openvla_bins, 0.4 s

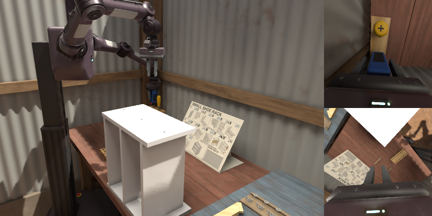R -46 -164 1146, -1 95 32, -99 -4 11, 20. L -73 -92 2043, 0 96 30, -83 17 -53, 66. Base. Camera 711, 1 -95 -31

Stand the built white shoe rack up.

128 128 128 128 128 128 47 128 78 111 128 128 128 153 128 128 128
